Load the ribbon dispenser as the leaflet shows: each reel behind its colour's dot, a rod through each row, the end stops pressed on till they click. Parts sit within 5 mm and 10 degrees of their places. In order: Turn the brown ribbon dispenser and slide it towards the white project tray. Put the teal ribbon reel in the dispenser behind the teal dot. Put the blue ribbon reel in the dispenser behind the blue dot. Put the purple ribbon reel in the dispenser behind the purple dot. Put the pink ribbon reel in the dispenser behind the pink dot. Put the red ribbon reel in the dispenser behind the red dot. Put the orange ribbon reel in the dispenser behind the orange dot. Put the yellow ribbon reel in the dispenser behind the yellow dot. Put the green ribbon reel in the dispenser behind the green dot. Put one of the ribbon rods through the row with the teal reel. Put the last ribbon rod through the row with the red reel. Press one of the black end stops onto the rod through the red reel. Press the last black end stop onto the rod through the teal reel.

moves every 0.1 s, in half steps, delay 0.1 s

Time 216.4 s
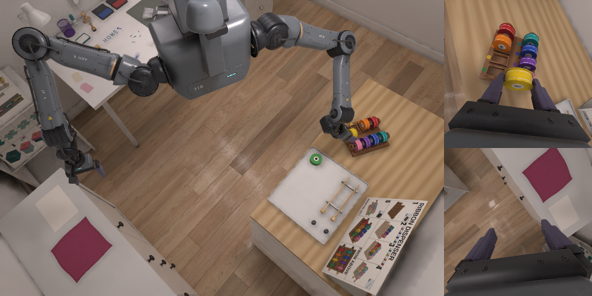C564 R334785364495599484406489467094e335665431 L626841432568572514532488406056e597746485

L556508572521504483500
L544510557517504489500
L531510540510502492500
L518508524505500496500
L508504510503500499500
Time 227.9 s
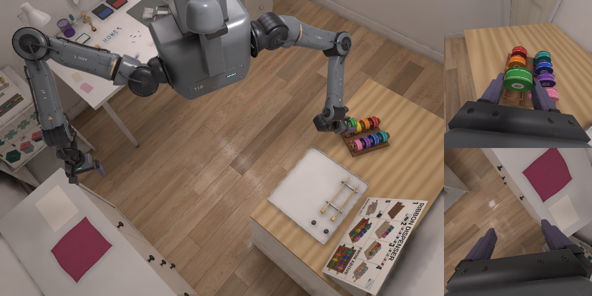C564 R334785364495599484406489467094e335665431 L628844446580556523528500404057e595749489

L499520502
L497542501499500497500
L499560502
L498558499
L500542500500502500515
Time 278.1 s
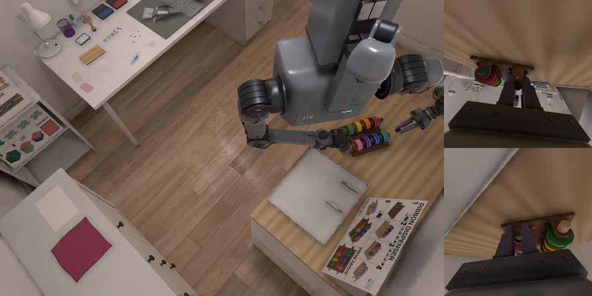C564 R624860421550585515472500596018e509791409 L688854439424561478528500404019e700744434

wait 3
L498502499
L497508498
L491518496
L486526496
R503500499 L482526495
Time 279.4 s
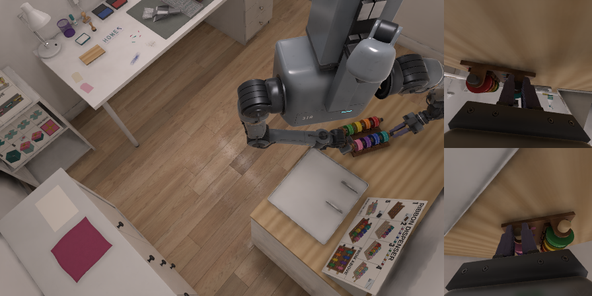C564 R624860421550586515472500596018e509791409 L681861437424561477528500404019e699748432

L488500497
R506500502
L488502497
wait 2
R504500501 L491502496
R503500499 L495502497
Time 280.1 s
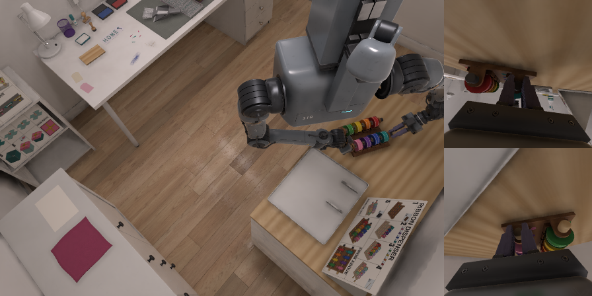C564 R624860421549586515472499596018e509791409 L680861437425562478528500404019e700746431

R500500500 L500502500
R498500499 L503500499500500500500
L504500501
hold
hold
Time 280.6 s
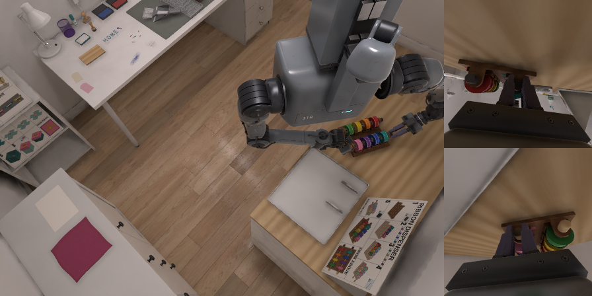C564 R624860420550585515472500596018e509791409 L680861437424562478528500404019e700747431

R497500498499498502532 L504500501500500500531
hold
R497500498500500500500
hold
hold
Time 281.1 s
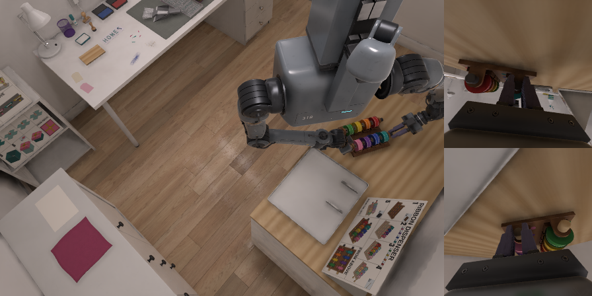C564 R624860420550585515472500596025e509791409 L680861437424561478528500404023e699747431

R499500502
hold
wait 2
R498498499 L502498501
R492490497 L508490503
R482478495 L518478505
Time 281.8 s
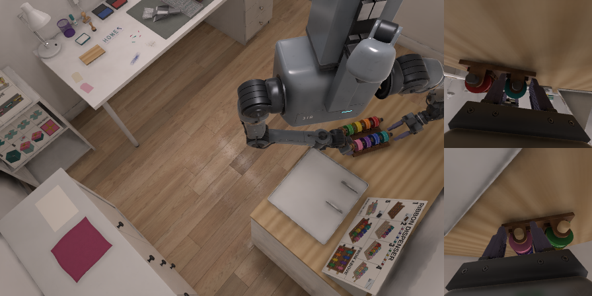C564 R624860420550586515471500596050e508791409 L680861437424562478528500404050e700747432

R472464491 L528464509
R463452490 L536450511
R459442490 L543440511
R456434488 L546434513
R458438487 L542438513
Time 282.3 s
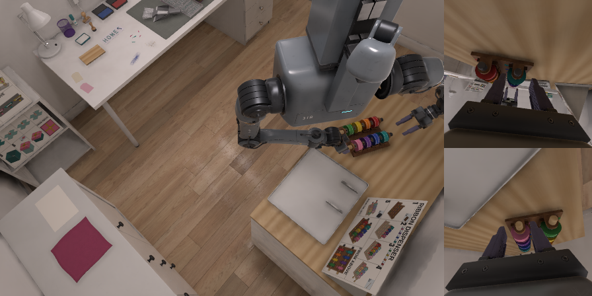C564 R615849418550585515471500596050e498791410 L689849439424562478528500404050e703738432

R466450490 L532448509
R477466495 L523464505
R488482497 L512480503
R495494497
L500498500
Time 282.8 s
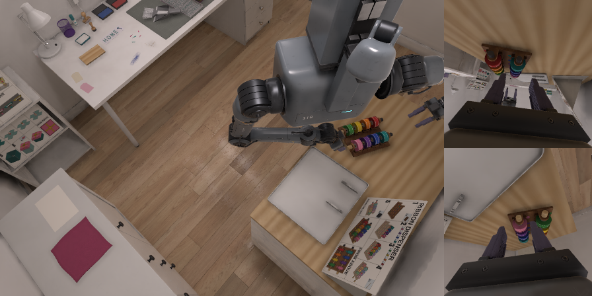C564 R607837416550585515471500596050e489790411 L697837442424562478528500404050e706731434

L500500500
R502500501
hold
hold
hold
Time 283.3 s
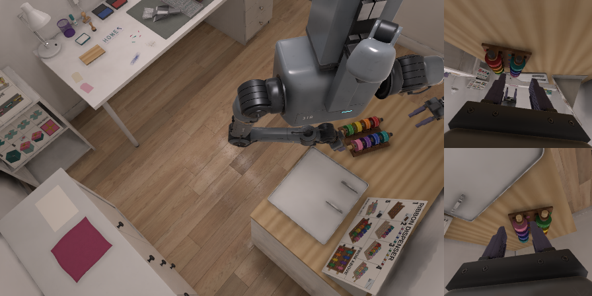C564 R607836415550586515472500596050e489790411 L697837442424562478528500404050e705731434

hold
hold
hold
hold
hold
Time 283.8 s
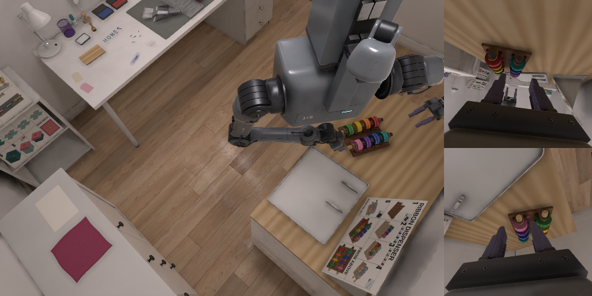C564 R607836415550586515472500596050e489790411 L697837442424562478528500404050e705731434

done
